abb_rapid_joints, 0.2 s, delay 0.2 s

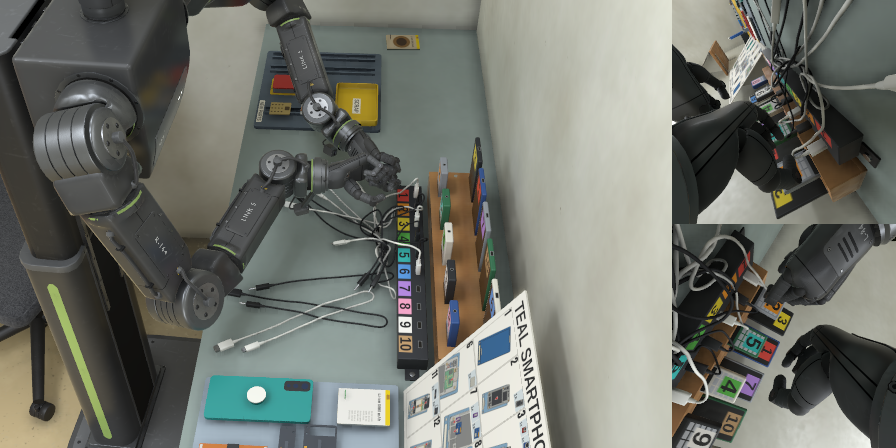R joints 18 7 -68 100 -63 -65 1, 481 55 139, 86 -48 -16, 51 85 16, 5, tips 15 27 91, 15 52 92, 5 36 62, -9 34 55, -18 33 50. L joints 51 61 -99 111 -62 -29 47, 501 172 79, 94 5 -34, -6 100 0, 13, tips 14 -22 90, 14 -57 91, 5 -36 62, -8 -34 56, -18 -33 50. Torso joints 791. Base. Camera 492 -991 1109, -7 70 -71, 99 11 0
T_ROB_R: MoveAbsJ [18.0,6.7,-68.5,100.3,-63.4,-64.7,0.8], vmax, fine, tool0;
T_ROB_R: g_MoveTo 4.9;
T_ROB_R: Set_thumb [14.6,26.7,90.5];
T_ROB_R: Set_index [15.2,52.1,91.8];
T_ROB_R: Set_middle [5.4,36.3,62.4];
T_ROB_R: Set_ring [-8.7,33.6,55.3];
T_ROB_R: Set_little [-18.2,33.0,50.5];
T_ROB_L: MoveAbsJ [51.0,60.6,-99.4,111.4,-61.8,-29.4,47.1], vmax, fine, tool0;
T_ROB_L: g_MoveTo 12.6;
T_ROB_L: Set_thumb [14.2,-21.6,90.2];
T_ROB_L: Set_index [14.3,-57.4,91.5];
T_ROB_L: Set_middle [5.5,-36.4,62.5];
T_ROB_L: Set_ring [-8.5,-33.8,55.6];
T_ROB_L: Set_little [-18.0,-33.2,50.2];
Set_torso [791.0];
Set_base [0.0,0.0,0.0];

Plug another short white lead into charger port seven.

T_ROB_R: MoveAbsJ [18.8,13.6,-65.5,113.6,-36.6,-61.7,-13.2], vmax, fine, tool0;
T_ROB_R: g_MoveTo 6.4;
T_ROB_R: Set_thumb [14.6,25.7,90.5];
T_ROB_R: Set_index [15.2,53.1,91.8];
T_ROB_R: Set_middle [4.6,36.4,62.0];
T_ROB_R: Set_ring [-8.8,33.7,55.3];
T_ROB_R: Set_little [-18.0,33.0,50.5];
T_ROB_L: MoveAbsJ [54.2,68.4,-100.4,123.3,-49.3,-33.7,36.8], vmax, fine, tool0;
T_ROB_L: Set_thumb [13.7,-21.1,90.5];
T_ROB_L: Set_index [14.5,-57.6,91.5];
T_ROB_L: Set_middle [5.5,-37.0,62.4];
T_ROB_L: Set_ring [-8.5,-33.9,55.9];
T_ROB_L: Set_little [-17.2,-33.3,50.2];
Set_base [-0.1,-0.2,0.0];
